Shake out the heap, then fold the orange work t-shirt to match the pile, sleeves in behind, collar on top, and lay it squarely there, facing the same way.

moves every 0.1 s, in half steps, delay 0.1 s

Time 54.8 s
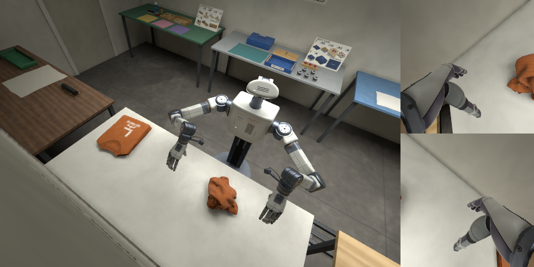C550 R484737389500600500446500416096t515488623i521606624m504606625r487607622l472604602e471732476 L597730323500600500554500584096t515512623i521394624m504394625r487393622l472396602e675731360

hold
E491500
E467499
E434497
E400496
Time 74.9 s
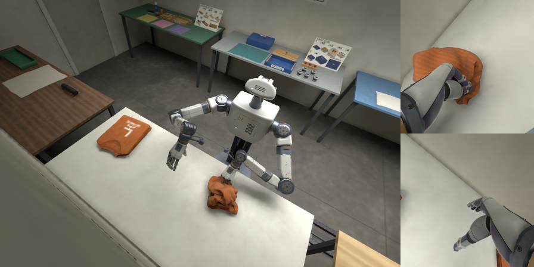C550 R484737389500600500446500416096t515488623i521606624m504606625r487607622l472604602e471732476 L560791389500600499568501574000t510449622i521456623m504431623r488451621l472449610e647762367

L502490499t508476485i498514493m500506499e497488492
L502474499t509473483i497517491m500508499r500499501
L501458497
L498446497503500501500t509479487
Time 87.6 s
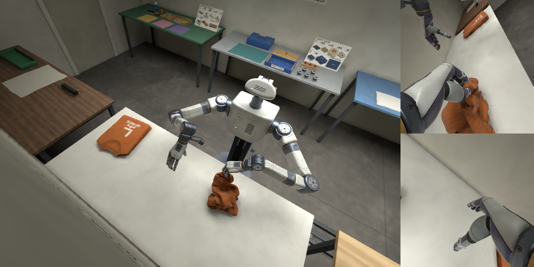C550 R484737389500600500446500416096t515488623i521606624m504606625r487607622l472604602e471732476 L559756384483598495596516478000t514457622i522444626m503443626r488451621l473448609e666735358

R500476500e500476500 L500474500e500474500
R500466500e501464502 L500466500e501464502
R501460502e501458502 L500460500e501458502
R500452500e500450500 L500452500e500450500
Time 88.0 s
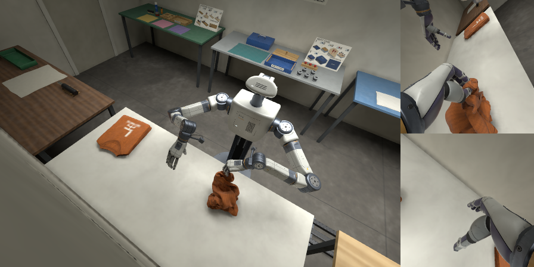C550 R484732389500600500446500416096t515488623i521606624m504606625r487607622l472604602e471728476 L559750384483598495596516478000t514457622i522444626m503443626r488451621l473448609e666731358

R500446500e499448498 L500444500e499448498
R500440500e499446496 L500440500e498448497
R500446500e499450496 L500446500e499452498
R500452500e500454500 L500454500e500454500
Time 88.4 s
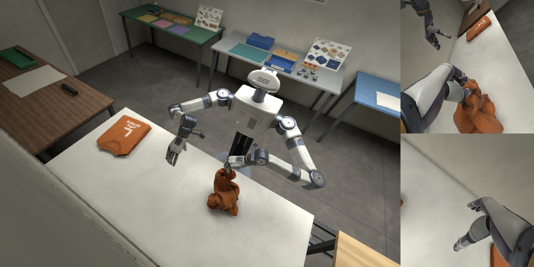C550 R484721389500600500446500416096t515488623i521606624m504606625r487607622l472604602e471718475 L559740384483598495596516478000t514457622i522444626m503443626r488451621l473448609e666721358

R500454500e500454500 L500454500e500454500
R500456500e500456500 L500456500e500454500
R500458500e500456500 L500456500e500456500
R500456500e500456500 L500456500e500456500
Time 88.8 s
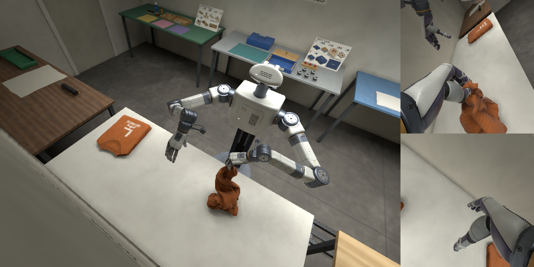C550 R484712389500600500446500416096t515488623i521606624m504606625r487607622l472604602e471709475 L559731384483598495596516478000t514457622i522444626m503443626r488451621l473448609e666712357

R500454500e500454500 L500454500e500456500
R500456500e500456500 L500456500e500456500
R500458500e500456500 L500456500e501456502
R500454500e500454500 L500454500e500454500
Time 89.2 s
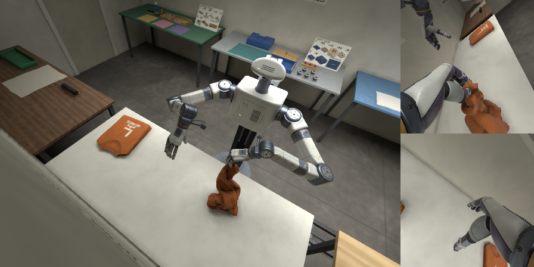C550 R484703389500600500446500416096t515488623i521606624m504606625r487607622l472604602e471700475 L559722384483598495596516478000t514457622i522444626m503443626r488451621l473448609e666704358

R500454500e500454500 L500454500e500454500
R500452500e500454500 L500452500e500454500
R500450500e500452500 L500450500e500450500
R500450500e500450500 L500450500e500450500
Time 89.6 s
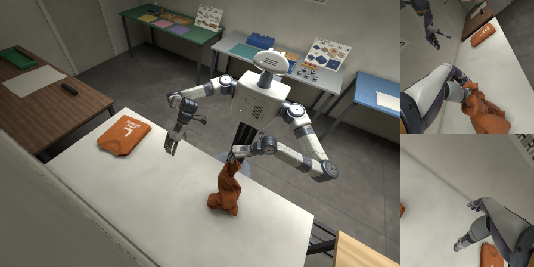C550 R484694389500600500446500416096t515488623i521606624m504606625r487607622l472604602e471691475 L559713384483598495596516478000t514457622i522444626m503443626r488451621l473448609e666695358

R500452500e500450500 L500450500e500450500
R500452500e498450501 L500450500e500450500
R498452501e500452500 L500452500e500452500
R498452501e500454500 L501454502e500452500
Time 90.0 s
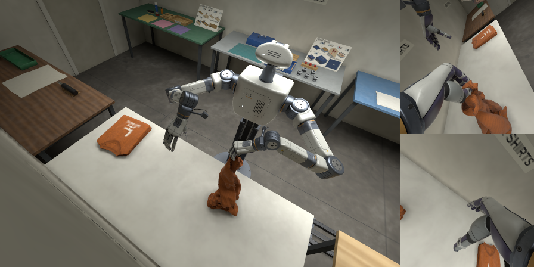C550 R484685389500600500446500416096t515488623i521606624m504606625r487607622l472604602e471681475 L559703384483598495596516478000t514457622i522444626m503443626r488451621l473448609e666685358

R500454500e500456500 L500456500e501454502
R501452502e500452500 L500452500e500452500
R501452502e500452500 L500452500e500452500
R500454500e500452500 L500452500e500452500
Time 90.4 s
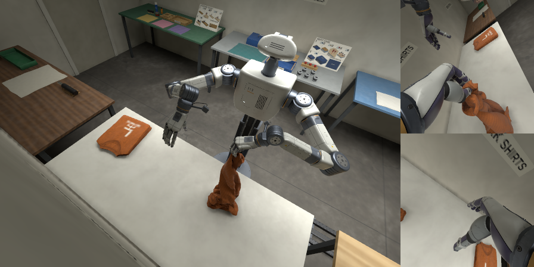C550 R484675389500600500446500416096t515488623i521606624m504606625r487607622l472604602e471672475 L559694384483598495596516478000t514457622i522444626m503443626r488451621l473448609e666676358

R500454500e500452500 L498454501e500452500
R500454500e501452502 L500452500e501452502
R500458500e499454503 L501458502e503454501
R500466500e501462504 L501464502e504460502
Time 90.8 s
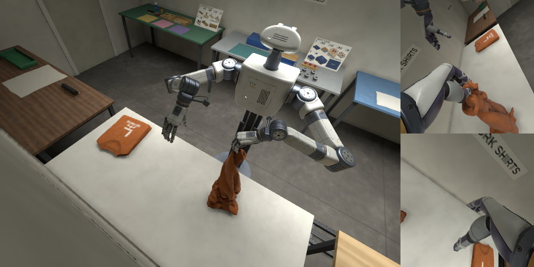C550 R484666389500600500446500416096t515488623i521606624m504606625r487607622l472604602e471663475 L559685384483598495596516478000t514457622i522444626m503443626r488451621l473448609e666666358

R500476500e499472503 L500476500e503472501
R500484500e500484500 L500484500e503486501
Re500494500 Le502494499
hold
